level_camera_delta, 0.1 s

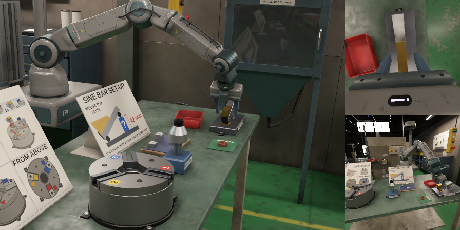R 222 443 1520, 14 91 40, 94 0 -33, 60. Base. Camera 519, 1 29 96, 100 -4 0

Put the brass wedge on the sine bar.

R500492500500500500500 B500500500
